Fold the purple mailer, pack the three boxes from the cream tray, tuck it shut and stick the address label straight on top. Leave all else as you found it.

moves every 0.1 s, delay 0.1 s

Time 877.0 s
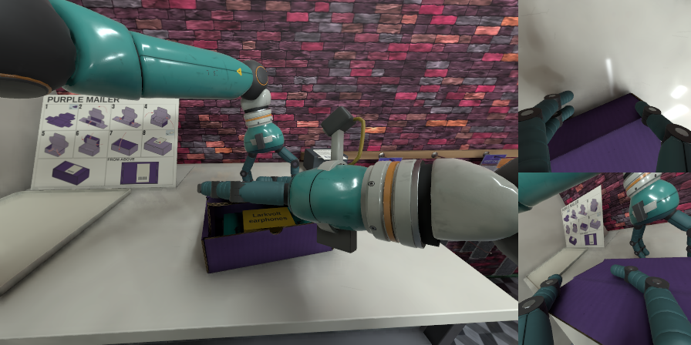C523 R498529305436531571577531556070t500430646i512517647m488516646e559554207 L508548345522597494596478482088t500553646i512448647m488448646e449488290

R490500508500504501500
R489501509500504501500
R489501509501504501500 Lt500501499
R490501508501503501500e482499500 L500500500500500500500
R493501506500501501500e488499500
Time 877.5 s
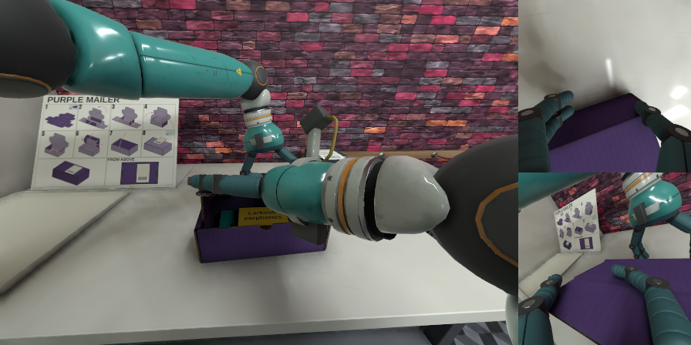C523 R494529309442530576581531549070t500430646i512517647m488516647e549554207 L508548345522597494596478483087t500552645i512448647m488448646e448488290

Re497500502
R498501502500499501500
hold
hold
hold
R499501501 L498485500503498505500
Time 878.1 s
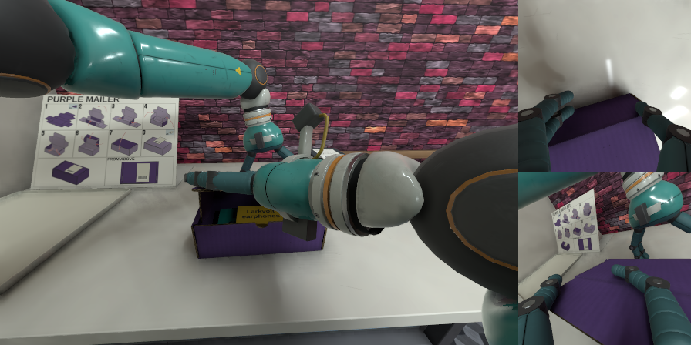C523 R493528309443531576582531549071t500430646i512517647m488517647e548554207 L508548345522597494596478483087t500553645i512448647m488448646e448487291

R499501500 L494471499505494511500t500502500
R499500499e499499498 L490470489504493514500
Re498500497 L489482480501493514500t500500501
L492495483499495510500t500499500
L496507491499497505500t500499500
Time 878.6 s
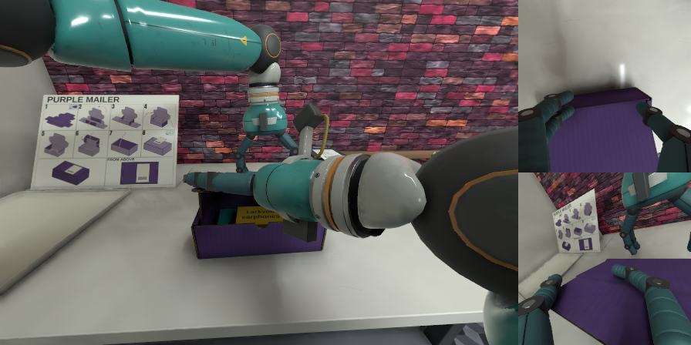C523 R493529309442530576581531549071t500430646i512518647m488518647e547554206 L503537340502600501600498493089t500554646i512448647m488448646e445481292

L499511496
L500511499
L500509500499500500500
L500509499
R500500501
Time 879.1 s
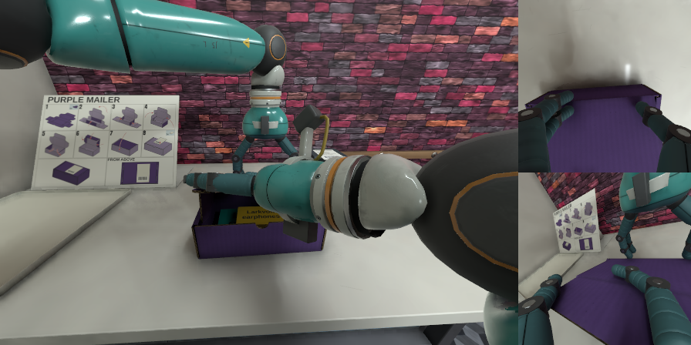C523 R493529309442530576581532549072t500430646i512518647m488518647e547554206 L503539339500600500600500495088t500553645i512448647m488448646e445482292

Lt500500501
R500499500
R503496495501497500500 Lm500501501
R506493490501495500500
R509491487500494501500
R509491486500494501500 Lm500501502
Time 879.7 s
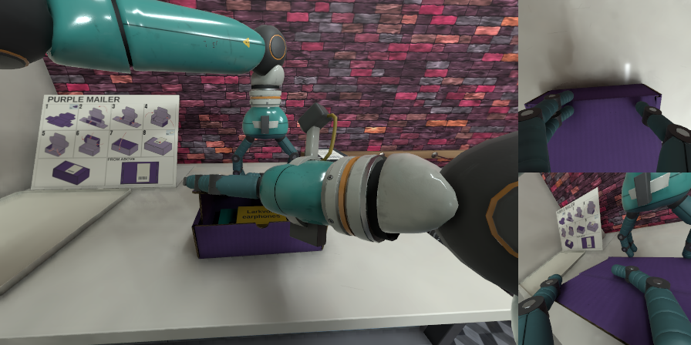C523 R495528305439530573579532553072t500430646i512518647m488519648e552554206 L503539339500600500600500495088t500553645i512448647m488448646e445482292

R510491483501494500500
R511490481501494500500
R512489480500494500500e516500496
R512489480500494500500e515500496
R511490480500494500500e517499496
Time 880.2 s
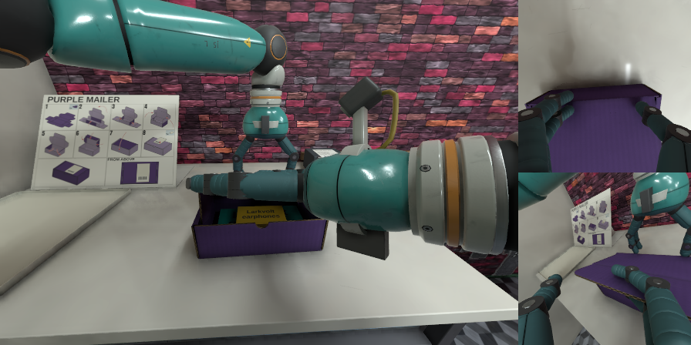C523 R500522295431530565572532562071t500430646i512518647m488518647e561554204 L503539339500600500600500495088t500553646i512448647m488448647e445482292

R511492482500494500500e517499497
R507495489 Lm500501500
Rt500499499
hold
R500500501 L500501501
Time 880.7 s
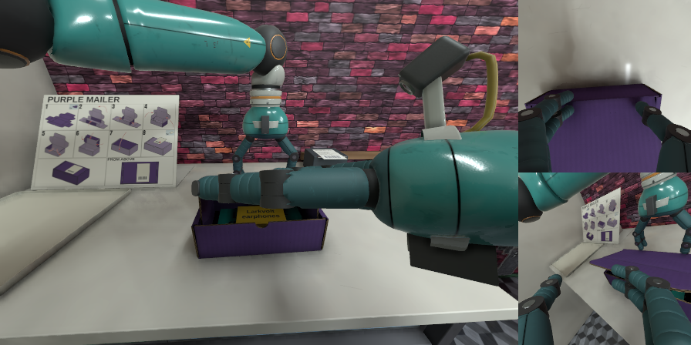C523 R503519288426530561568531566071t500429645i512518647m488517647e566554203 L503539339500600500600500495088t500553646i512448647m488448647e445482292

hold
hold
R500500500
Lm500499500
hold
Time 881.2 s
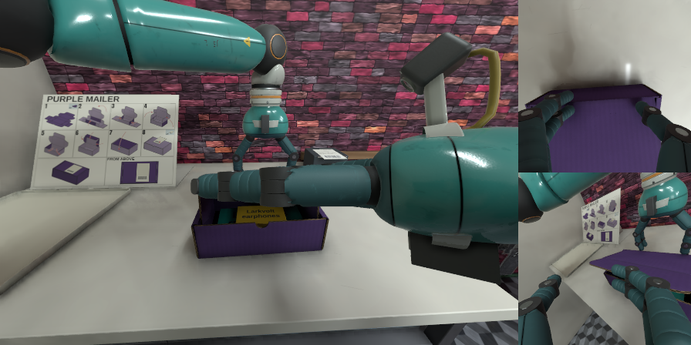C523 R503519288426530561568531566072t500429645i512518647m488517647e566554202 L503539339500600500600500494088t500553646i512448647m488448647e445482292

hold
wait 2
R500500500499501499500 Lt500500499
R499500499
hold
hold
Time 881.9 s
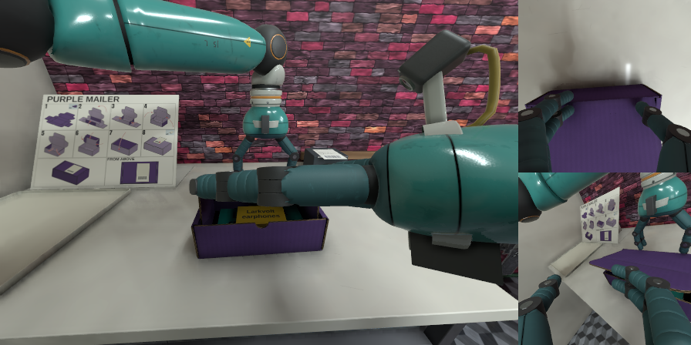C523 R503519288427531561569531566072t500429645i512518647m488517647e565554203 L503539339500600500600500494088t500553645i512448647m488448647e445482292

hold
R493497504494499500500t500515501m500501500 L500497499503511494500
R485494507488497499500t500524501 L499495499507522488500
R481493509486496499500t500522500 L497494501509526486500
R482494508486497499500t500517499 L498496500509525485500
R489496504486499498500t500513500 L499500497509519480500
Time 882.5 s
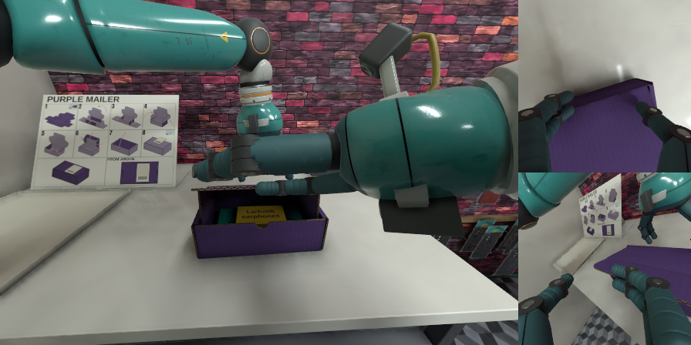C523 R497517291425540552566542562049t500452646i512518647m488518647e560551220 L503537339517598508592487464088t500553645i512448647m488448647e430485291

R497499501486501497500t500512500 L497507494509513475500
R499501500486501497500t500512500e497492523 L496510494508510472500
R499502500486502497500t500512500e506490524 L496508495509509474500
R500507500485502497500t500512500e512490523 L499506495509505486500
R501512499484502496500t500512500e513491520 L501505495509501498500
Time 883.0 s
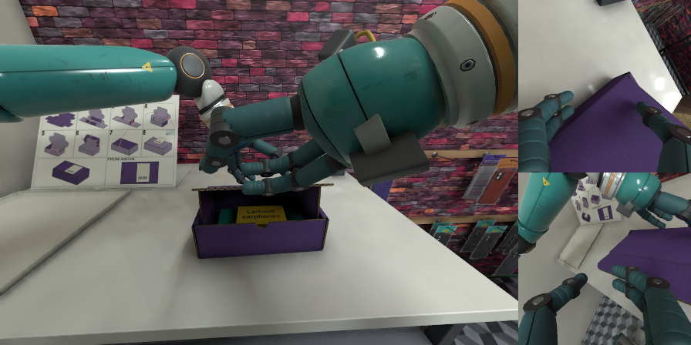C523 R495517291428556541569553549031t500470646i512518647m488518647e560547233 L502540337559579515569460440088t500553645i512448647m488448647e409500282

R501513498484501496500t500503499i500497499m500497499e513490518 L503504495509500503500
R500516497485501496500t500506497i500494498m500493497e515490515 L502505495509500505500
R499530495485502496500t500503500i500501500m500500499e523495504 L502508495509499508500t500500501
R500542493487501496500m500502501 L503509495509499510500
R502540494496500499500 L503506497506499508500
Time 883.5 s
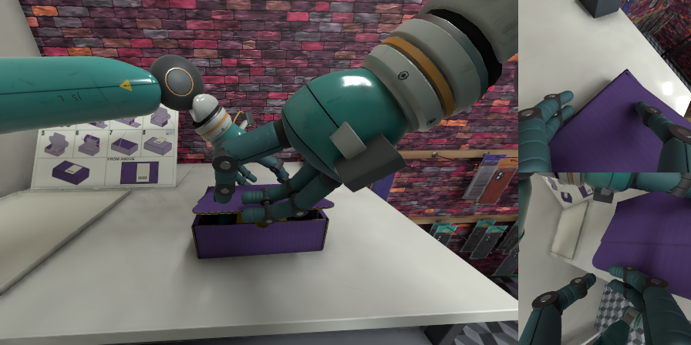C523 R495529289434570525574560530018t500480645i512515646m488515645e570544237 L503542335553580529572476435088t500553645i512448647m488448647e408499282

R501530495507499502500m500502501 L502504498503499505500
R501523496517499505500i500503501
R501520496524498507500 L501500500
R502519497528496507500e518510441
R501518499529496507500i500504501e511507442 L500500500500499500500
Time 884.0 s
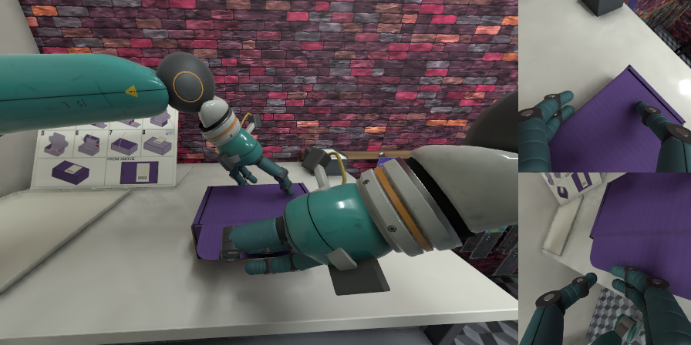C523 R495543287428558539570555546020t500481646i512516646m488518647e578550213 L504543334548582533574484434088t500553646i512448647m488448647e409499282

R501515502526498505500e507504454 L500500500499499500500
R500512505521499503500e507501470 L500501500498499500500
R500507506516500502500i500504501
R500504506511500502500i500505501 L500500501499499499500
R500502504506500501500 L500501500
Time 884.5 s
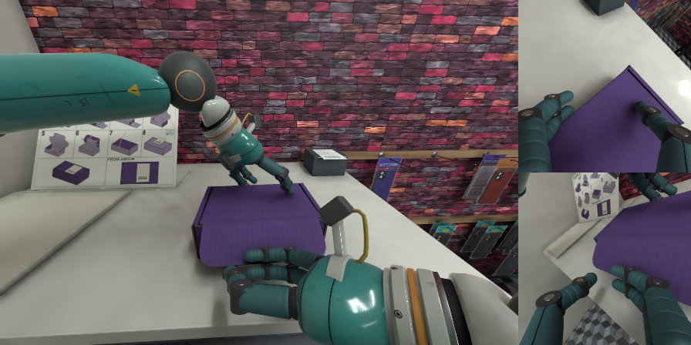C523 R496549288424535555565536567019t500481646i512516646m488518647e581551197 L504543334547582532574482436088t500553646i512448647m488448647e409499282

Ri500506502
Ri500507502 Lm500501500
R500500503
Ri500507501 L500500500499500499500
R500496504502500500500 L499498501494499495500
R500491506503500500500i500508502 L498495502488497491500
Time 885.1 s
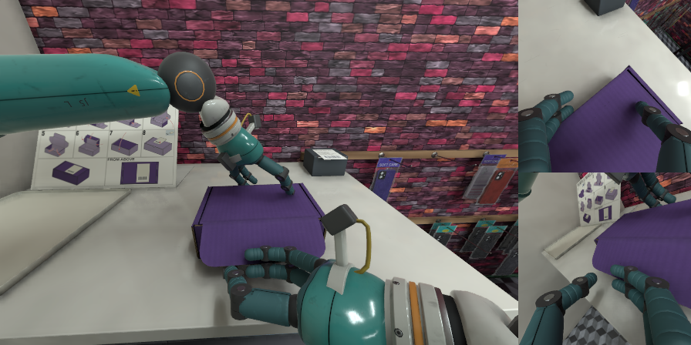C523 R496549289424533557565534568019t500481646i512516646m488518647e581551197 L504543334549582531574480436088t500553646i512448647m488447647e409499282

R499486507503500501500 L497494504484497489500m500503500
R499483509i500507501 L497494505482497490500m500505500
R499480512i500507501m500502500 L498495505480498492500m500507500
R498478514 L499496505479498494500m500509500
R498478517 L500498504483499497500m500511501
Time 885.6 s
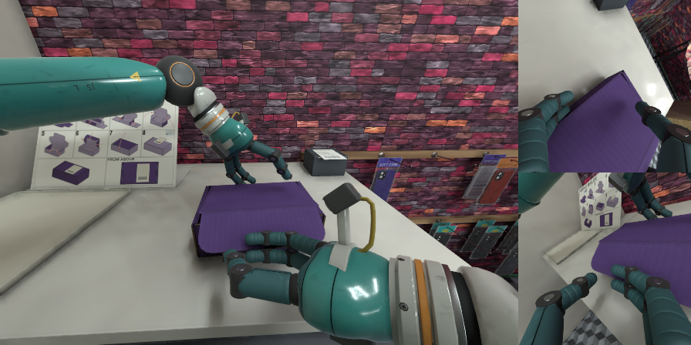C523 R496541291424531558565532568019t500481646i512517646m488516646e580551202 L502539337561579509571451450091t500553646i512448647m488441646e412499283

R498480519m500504501 L500499501488499498500m500513501
R498483520i500508502 L501499499493499499500m500513501
R498488520i500508502 Lm500514501
R498493519 Lm500515501
R499496517 Lm500516501
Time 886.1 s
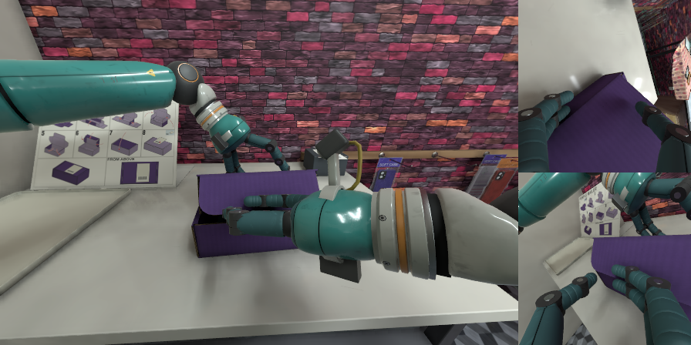C523 R495533299424531558565532569021t500481646i512519647m488519647e578550213 L502539338563578498570443458090t500553646i512448647m488443646e415499284

R499498515m500500501 Lm500516501
R499499513m500499500 Lm500515500
R499499509 Lm500514500
Ri500504501
Rm500499500
